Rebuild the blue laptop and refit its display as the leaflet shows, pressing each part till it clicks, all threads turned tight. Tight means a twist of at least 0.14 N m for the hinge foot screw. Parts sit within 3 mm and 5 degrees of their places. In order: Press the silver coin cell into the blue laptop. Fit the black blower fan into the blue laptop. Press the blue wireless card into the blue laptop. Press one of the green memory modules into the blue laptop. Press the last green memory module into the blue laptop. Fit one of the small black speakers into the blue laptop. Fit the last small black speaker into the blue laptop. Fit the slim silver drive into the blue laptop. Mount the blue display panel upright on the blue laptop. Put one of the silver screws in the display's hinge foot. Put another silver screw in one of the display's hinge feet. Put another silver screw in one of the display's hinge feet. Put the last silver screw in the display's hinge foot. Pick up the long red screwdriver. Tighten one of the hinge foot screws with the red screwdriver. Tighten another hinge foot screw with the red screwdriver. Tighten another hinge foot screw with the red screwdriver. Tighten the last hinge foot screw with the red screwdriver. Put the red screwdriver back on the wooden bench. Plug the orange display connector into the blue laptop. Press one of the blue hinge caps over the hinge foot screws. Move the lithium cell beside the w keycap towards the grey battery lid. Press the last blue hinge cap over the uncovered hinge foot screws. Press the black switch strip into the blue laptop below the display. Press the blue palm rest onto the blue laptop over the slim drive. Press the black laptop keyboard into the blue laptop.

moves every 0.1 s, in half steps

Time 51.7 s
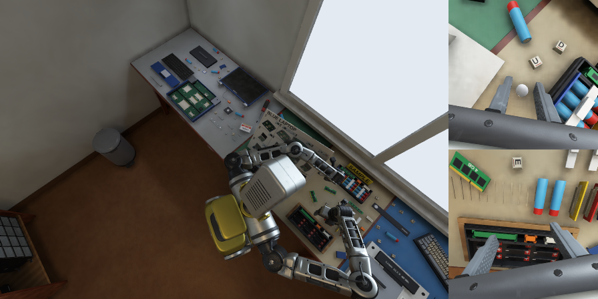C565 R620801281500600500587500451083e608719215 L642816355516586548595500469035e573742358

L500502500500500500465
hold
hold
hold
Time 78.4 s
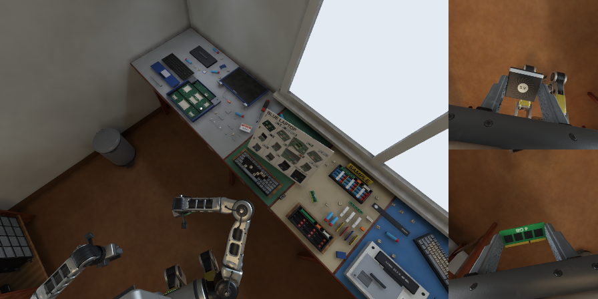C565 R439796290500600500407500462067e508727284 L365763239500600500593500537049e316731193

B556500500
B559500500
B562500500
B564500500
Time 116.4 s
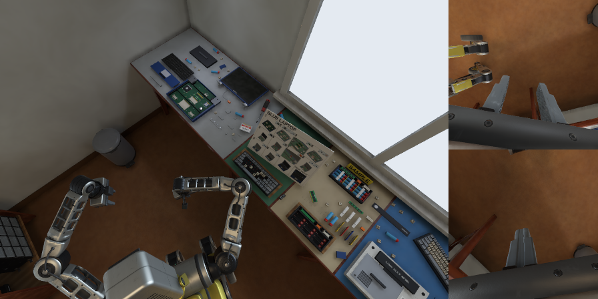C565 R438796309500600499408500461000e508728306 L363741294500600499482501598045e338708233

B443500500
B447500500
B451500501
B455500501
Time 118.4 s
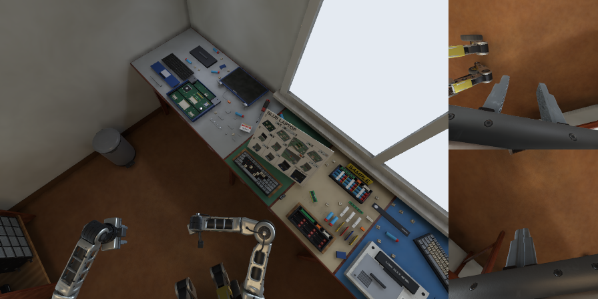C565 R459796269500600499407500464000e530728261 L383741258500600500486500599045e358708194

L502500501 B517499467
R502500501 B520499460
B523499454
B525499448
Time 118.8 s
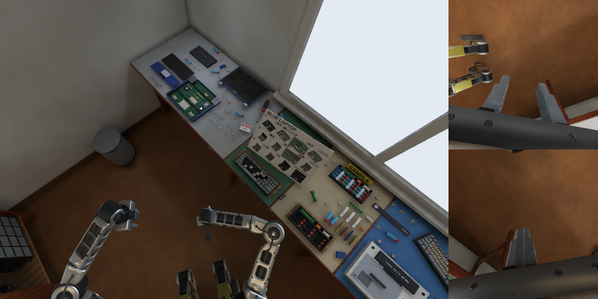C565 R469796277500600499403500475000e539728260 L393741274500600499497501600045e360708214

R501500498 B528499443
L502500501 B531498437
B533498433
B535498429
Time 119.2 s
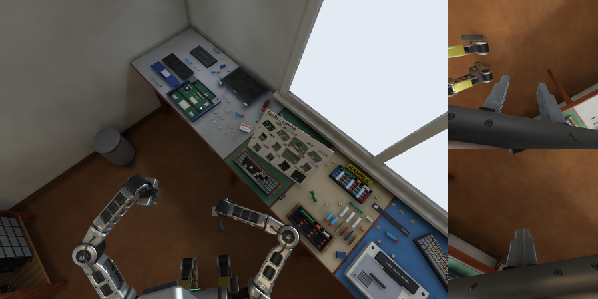C565 R487796286500600499400500493000e552728257 L411741298500600499515501599045e368708244

B537497425
B538497422
B539497419
B540497417
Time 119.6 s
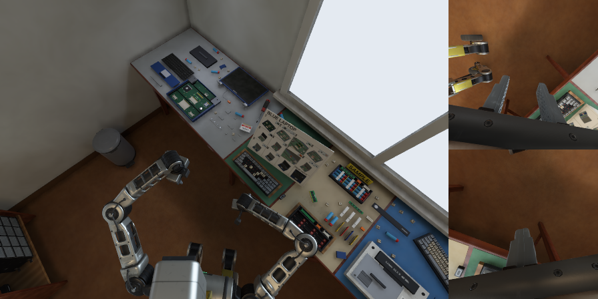C565 R515796293500600500402500519000e568729249 L444741324500600499541501591045e386708279

B541497416
L503500500 B542497415
B542497414
B542496414
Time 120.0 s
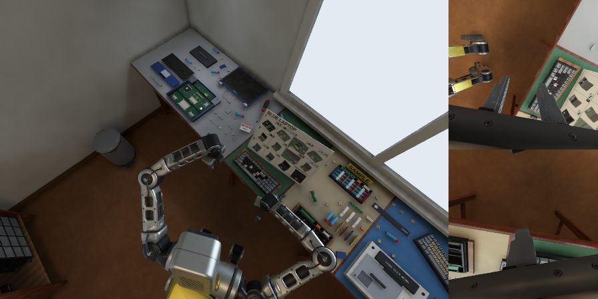C565 R542796293500600500410500544000e583728237 L483741340499600500562501578045e415708312

R501500498 B542496416
L500500500 B541497417
B540497419
B538497421
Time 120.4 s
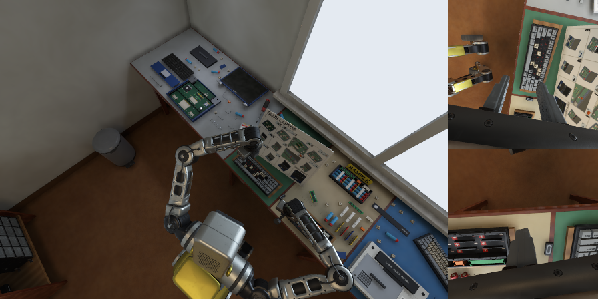C565 R569796286500600500424500564000e594729221 L522741347499600500580501560045e450708336

B537498424
R500500500 B535498427
B534498432
B532498436
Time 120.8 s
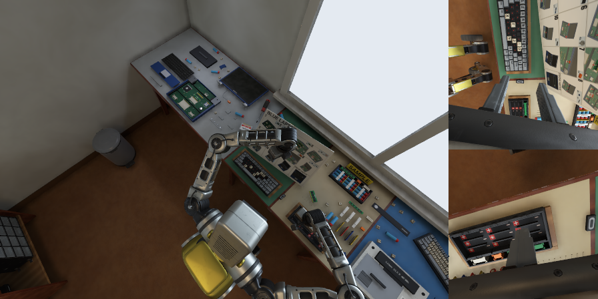C565 R589796275499600500439500579000e600729206 L557741344499600500591501542045e485708349

B529498441
B526499446
B523499452
R499500502 L499500502 B520499458
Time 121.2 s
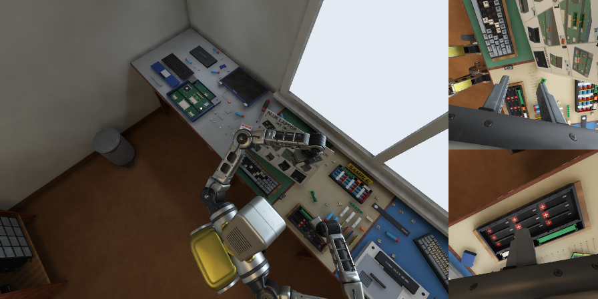C565 R602796264499600500452500588000e603729194 L581741338499600500596501527045e512708354

B518499465
B515500471
L499500502 B511500477
B507500484
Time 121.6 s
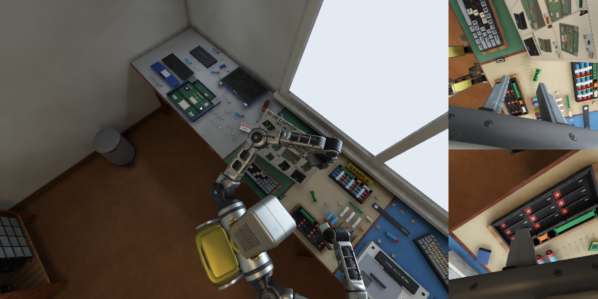C565 R608796258499600500459500591000e603729187 L593741333499600500598501519045e528708355

R499498502 L497498500 B504500492
R500500503
L499500502
hold
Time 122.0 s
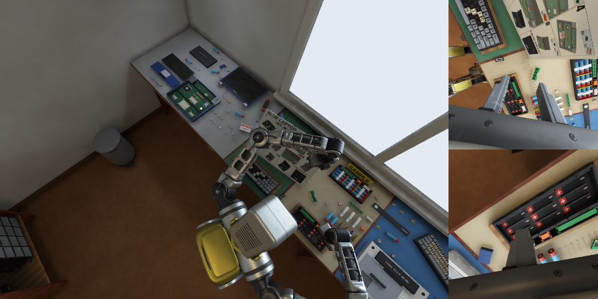C565 R609796257499600500460500592000e604729187 L594741333499600500598501519045e530708355

hold
hold
R502500497501508498540 L511524493
R504500495501514498500 L521552483
R508500493501518498500 L532576477500502500500
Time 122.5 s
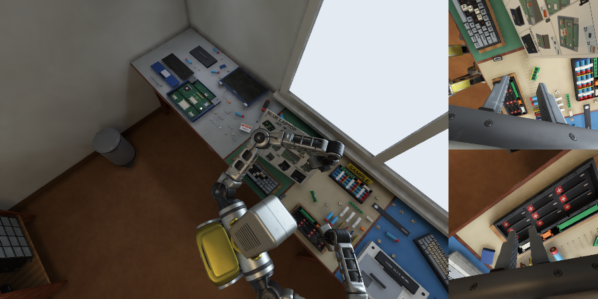C565 R609796257500600500465500594034e603729186 L596746331499600500598501519045e531710355

R508500493500520497500 L537588473
R510500487499532494500 L538596472500502500500
R514500483501544493500 L538596472e534536486
R517500478502554491500 L539596470500502500500e535536482
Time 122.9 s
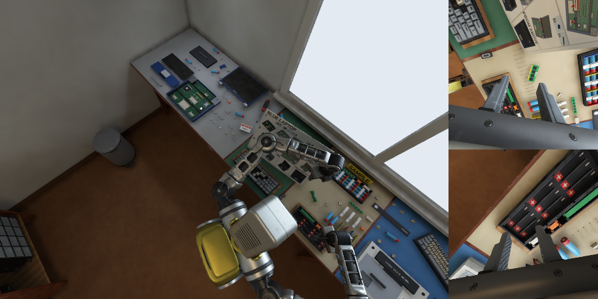C565 R612796254504600500488500599040e603728183 L604766325499600500598501517045e539719353

R520500475500562490500 L541596471e539542477
R523500475497568490500 L541598471498502499500e537546476
R522500472496568489500 L540596473
R522500472496568489500e496486499 L538594472501502498500
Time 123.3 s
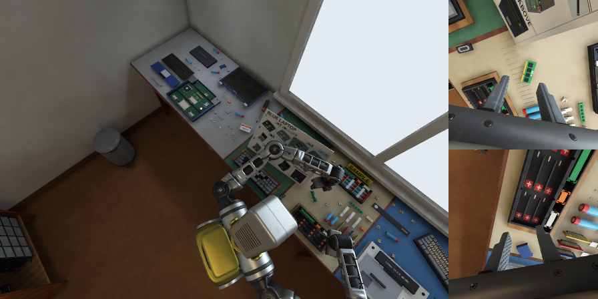C565 R616796250510599497529500596040e602727181 L612784320499600500599501516045e547728348

R521500471495568491500 L537590473501502498500
R520500472493568492500 L525576482
R518500471491568493500 L512560492
R518500471491570493500 L504532498
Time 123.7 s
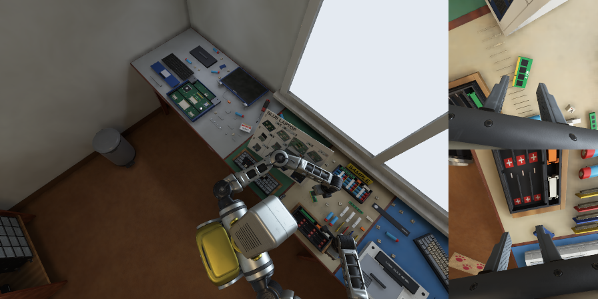C565 R621796243512598485576500565040e601726182 L618803315499600500599501515045e553738342

R518500471491570493500
R517500470491568495500e501492511 L500500500
R515500471488568498500
R515498471488568498500
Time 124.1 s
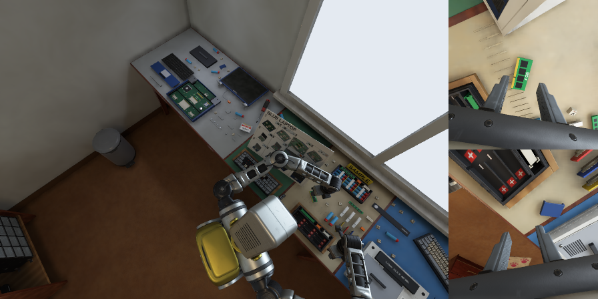C565 R624796236505596473598500519040e602725184 L619805315500600500599500515045e553739342

R514500473488568498500
R514500473489568501500
R513500474489568504500
R513500474489568504500e502504507
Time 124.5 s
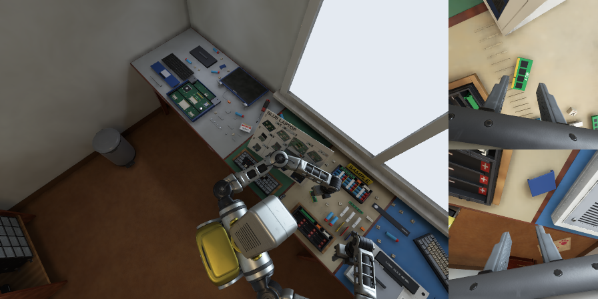C565 R627796231488594467595501469040e603727186 L619805315500600500599500515045e553739342

R513500474489568504500e502502507
R513500477491566505500
R512500479492566507500
R512500479494568508500
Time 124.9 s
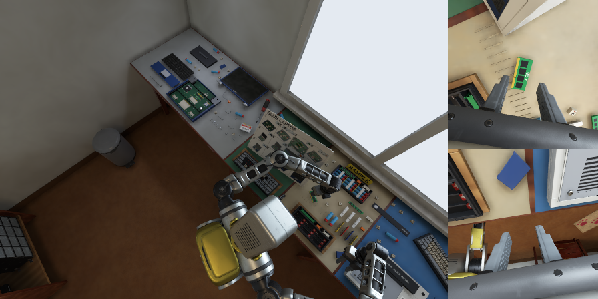C565 R630796225468590471568500427040e604729187 L619805315500600500599500515045e553739342

R513498480494568508500
R513500480494568511500e499514492
R515500481497568510500e500512490
R515500481497568510500e498516483
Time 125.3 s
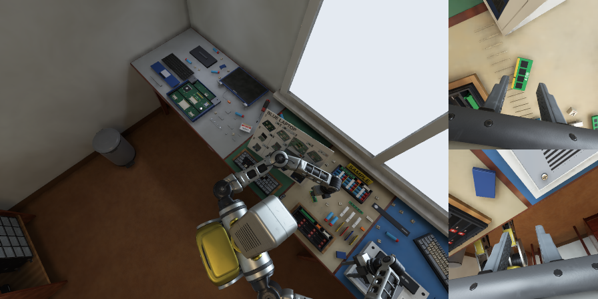C565 R633796221451587489523500403040e604732185 L619805315500600500599500515045e553739342

R515498484500568510500e496516476
R517498485501566511500e494516475
R520500485501566511500e491514473
R521500483503568510500e490520461
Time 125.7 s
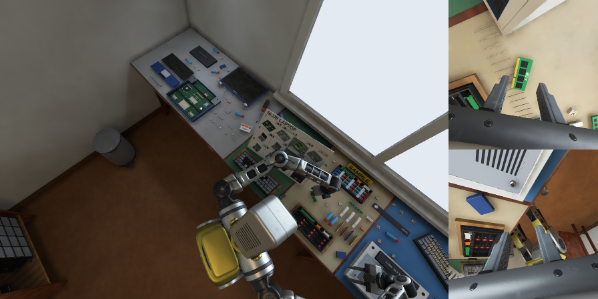C565 R637795218445582515473500404040e603735180 L619805315500600500599500515045e553739342

R522498485505568509500e483520453
R522500485505568509500e477518448
R524500486507568508500
R524498486508566506500
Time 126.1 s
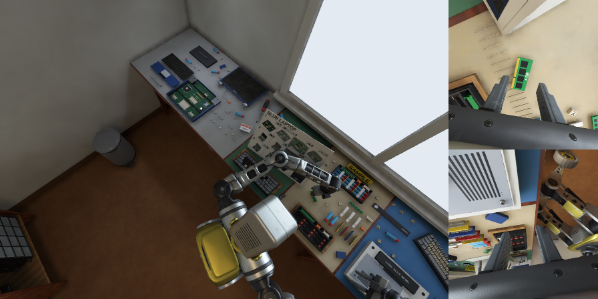C565 R642795215455577545430500429040e599739169 L619805315500600500599500515045e553739342

R525498484508564506500
R524498486508556506500
R521498486507548503500
R516500490504536501500
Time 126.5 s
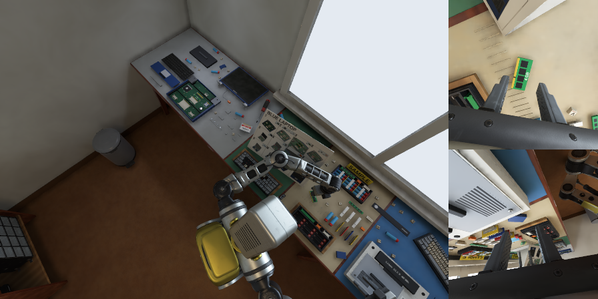C565 R647795212475573564407500464040e592741158 L619805315500600500599500515045e553739342

R511500493504526501500
R508500496503518500500
R507500495503514500500
R507498495502512501500
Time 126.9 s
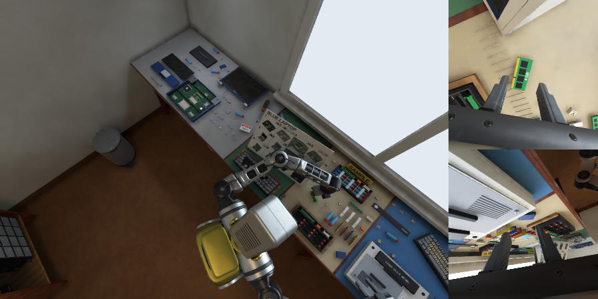C565 R649795211485571568402500478040e588742154 L619805315500600500599500515045e553739342

R505500497502510501500
R504500498500506500500
R500500500500502500500
hold
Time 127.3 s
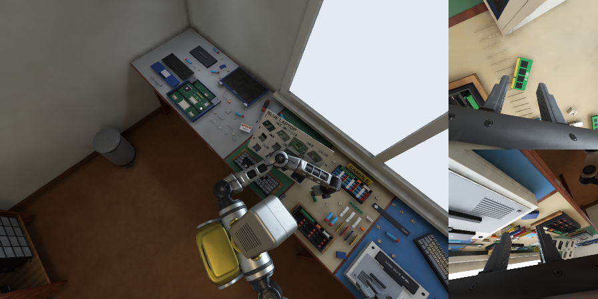C565 R650795210489571570401500484040e587742153 L619805315500600500599500515045e553739342

hold
L498524496500502500500
L497546495
L497552495e502522497
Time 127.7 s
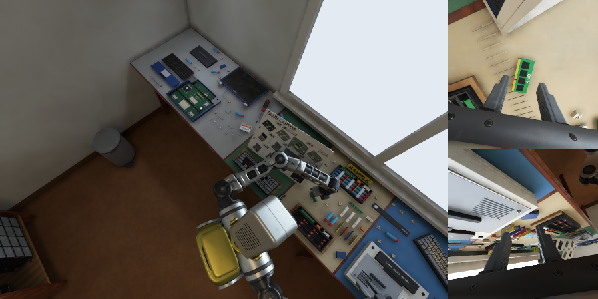C565 R649795210489571570401500484040e587742153 L618810315500600500599500514045e553741342

L500542497e504518495
L498532499e502514497
L500522500e501512498
L500512500e500508500
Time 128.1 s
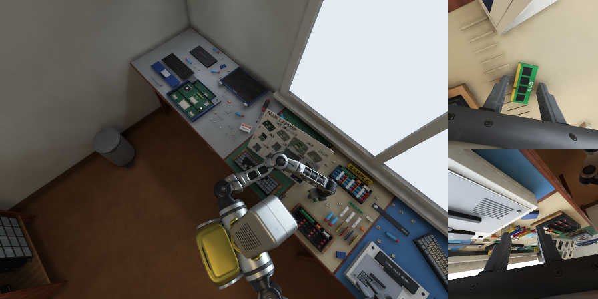C565 R649795210489571570401500484040e587742153 L618816314500600500599500514045e554744341

hold
hold
hold
L500504500498500499460
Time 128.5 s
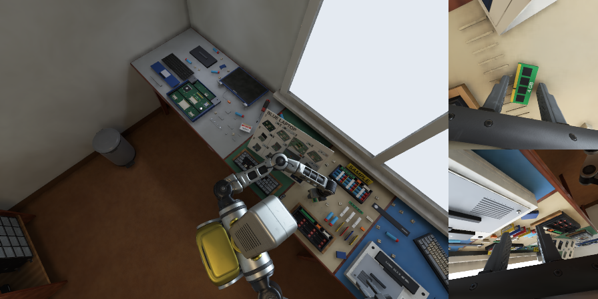C565 R649795210489571570401500484040e587742153 L618817314500600500599500514045e554745341

L500504500498500499460
L505506504501500498471
hold
hold
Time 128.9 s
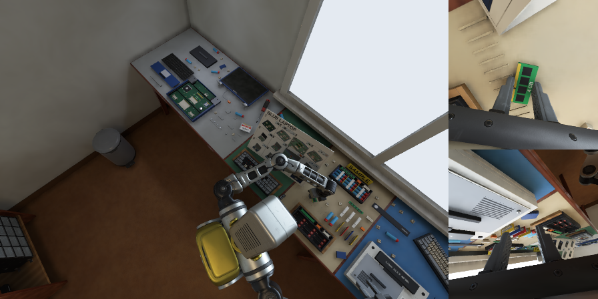C565 R649795210489571570401500484040e587742153 L618817314500600500599500514029e554745341

hold
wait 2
L502488501
L502470501
L499444502
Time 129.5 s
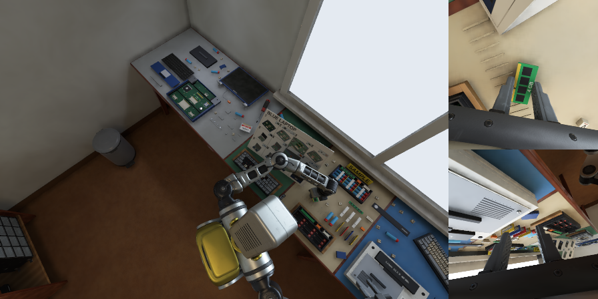C565 R649795210489571570401500484040e587742153 L618813314500600500599500514029e553743342

L490428503e490458513
L473424509e478448528
L449430516e463452547
R500500500 L427440521e446456562
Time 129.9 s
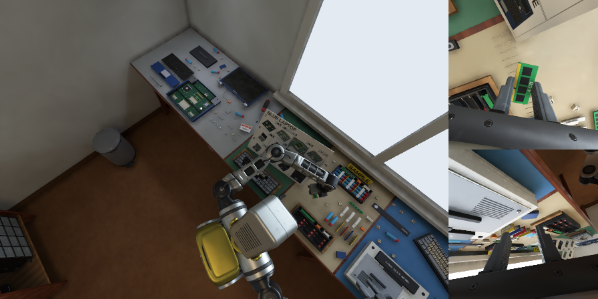C565 R649795210489571570401500484040e587742153 L610797317500600500599499514029e548734348

L413450525e434460567
L408452526499500502500e429464563
L406452528
L410456526
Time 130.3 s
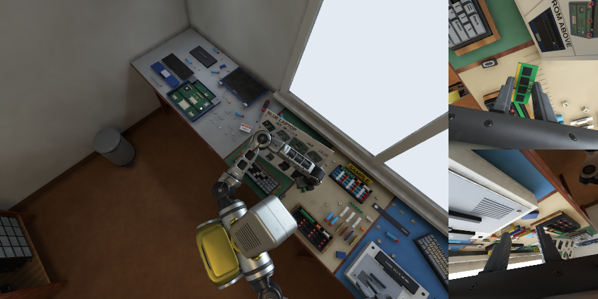C565 R649795210489571570401500484040e587742153 L591787322501600500599499514029e533726362

L419460525
L435466520
L453476514
L474488507
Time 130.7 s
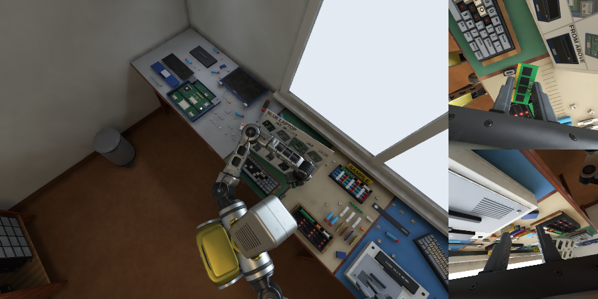C565 R649795210489571570401500484040e587742153 L578781326500600500599500514029e521723369

hold
L500500500
hold
hold
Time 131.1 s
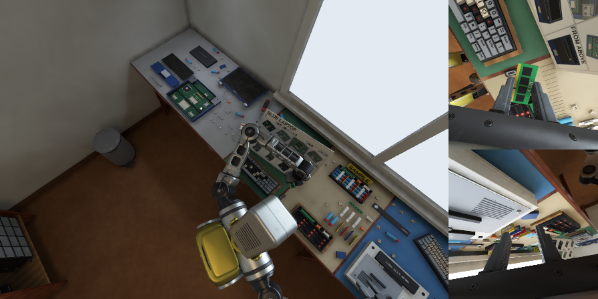C565 R649795210489571570401500484040e587742153 L578780326500600500599500514029e520723369

L500500500 B501500506
B504500515
B507500527
R500500503 B509500537
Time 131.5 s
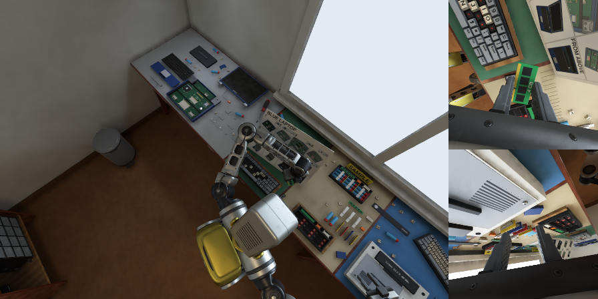C565 R653795219485571569402500479040e593742157 L575780331500600500598500520029e517723370

R500500503 L499500502 B511501547
B514501556
R500500503 B516501564
B517501570
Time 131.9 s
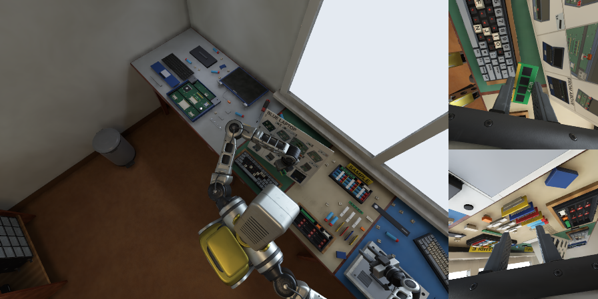C565 R661795245475571566406500465040e611742176 L567780344500600500594500534029e502723375

L499500502 B518501575
B519501578
B520501580
R502500501 B520502580
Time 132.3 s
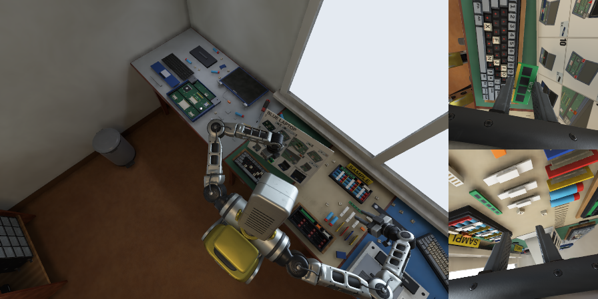C565 R664795292458571557419499442040e632742208 L548780363500600500582500557029e480723376

B519502578
R499500502 B518501575
R498500499 B518501571
L501500498 B516501565
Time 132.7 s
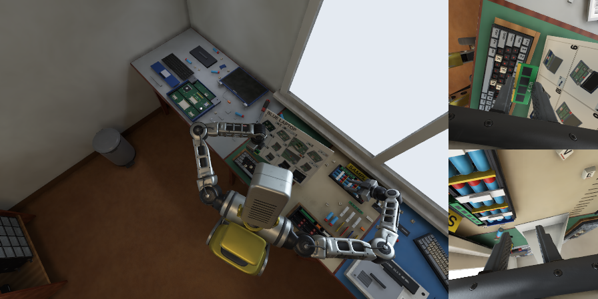C565 R658795331447571547434499425040e645742244 L529780375500600500568500574029e459723372

B514501558
B512501549
R501500498 B510500539
R501500498 B507500529
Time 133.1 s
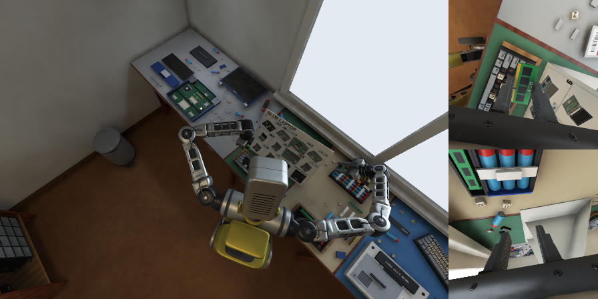C565 R649795355441571539445499417040e649742268 L516780380500600500557500582029e445723367

R502500497 B504500519
L503500500
R502500497
hold
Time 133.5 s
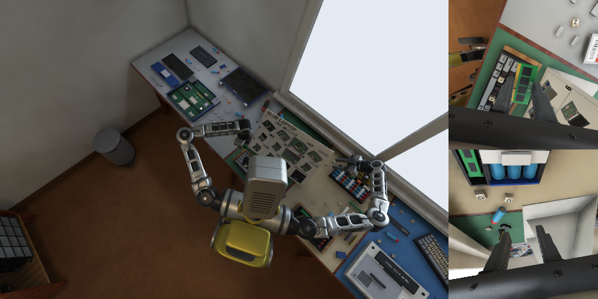C565 R648795357440571538446499416040e649742273 L514780380500600500555500584029e443723366

hold
hold
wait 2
R490504525498500499500
R478510554498500496500
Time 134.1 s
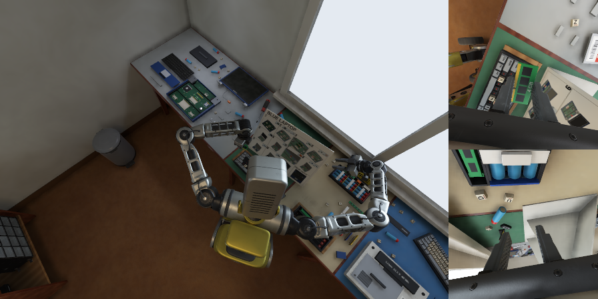C565 R647795359440571538446499416040e649742275 L514780380500600500555500584029e443723366

R466516578496502492500
R461518587496502492500
R459518590495502493500
R463516585495502493500
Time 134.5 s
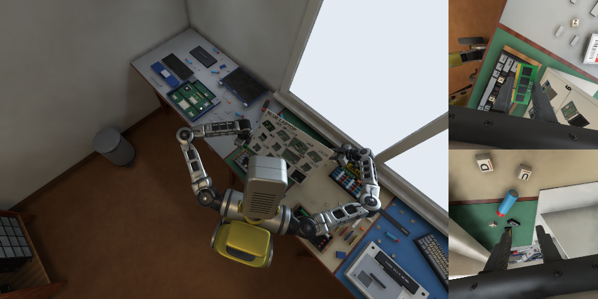C565 R639799377444575536446499416040e646742291 L514780381500600500555500584029e443723366

R471514569498502493500e476514562
R480510551499502494500e481518546
R490506525e491514524
hold
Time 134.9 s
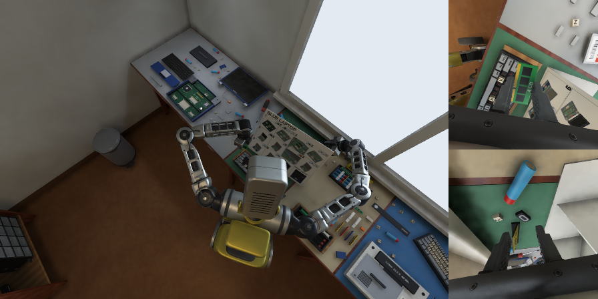C565 R634801388447578535445500417040e641745301 L514781381500600500555500584029e443723366

R500498500500500500500
hold
hold
R487520507
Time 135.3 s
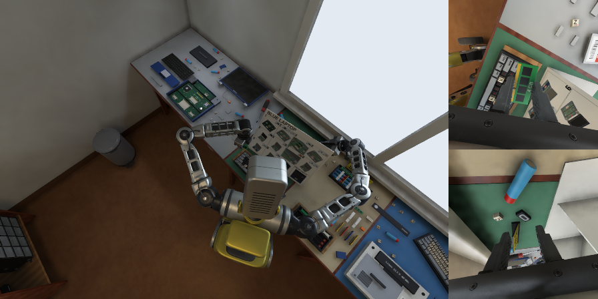C565 R634801388447578535445500417040e641745302 L514780381500600500555500584029e443723366

R473540514500502500500
R468550518500504500500
R471546518
R475538516
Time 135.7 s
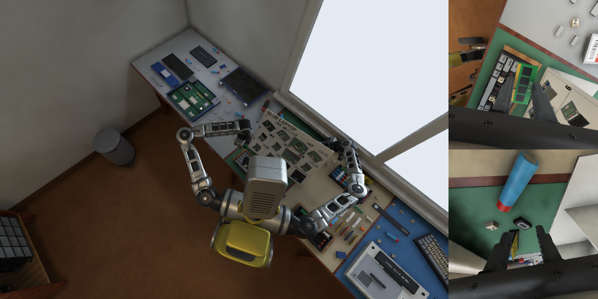C565 R629809391448578536443500418040e639749304 L514780381500600500555500584029e443723366

R479532514
R484522510
R491514508
R496508505
